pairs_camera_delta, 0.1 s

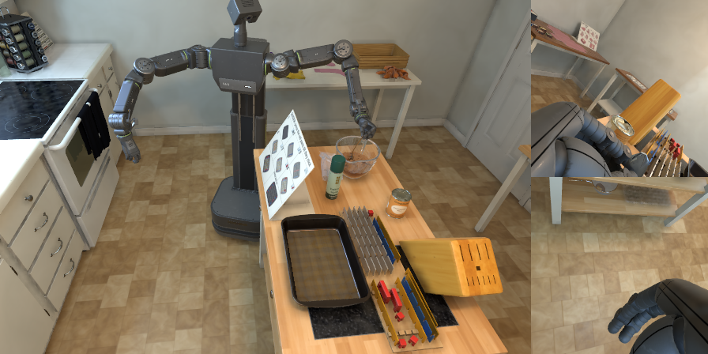R -625 -97 1557, -40 42 82, 62 78 -9, 30, tips 13 18 105, 20 60 105, 5 61 105, -8 34 55, -18 33 50. L 437 -182 1469, -53 67 -52, -85 -38 37, 0, tips 14 -34 103, 20 -43 105, 5 -42 105, -9 -36 47, -18 -36 43. Base. Camera 1894, 3 -77 -64

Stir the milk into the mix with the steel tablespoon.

R: position x=+0 y=+0 z=+0 rotation rx=+0.0 ry=+0.1 rz=-0.1 grip=+1 thumb thumb_x=+0 thumb_y=+0 thumb_z=+0 middle middle_x=+0 middle_y=-1 middle_z=+1 ring ring_x=+0 ring_y=+0 ring_z=+0 little little_x=+0 little_y=+0 little_z=+0 | L: position x=-37 y=-19 z=+21 rotation rx=+0.0 ry=+0.2 rz=+0.0 thumb thumb_x=+0 thumb_y=-34 thumb_z=-21 index index_x=-7 index_y=+23 index_z=-15 middle middle_x=-1 middle_y=+11 middle_z=-7 ring ring_x=+0 ring_y=+0 ring_z=+0 little little_x=+0 little_y=+0 little_z=+0 | base forward=+0 left=+0 turn_left=+0.0
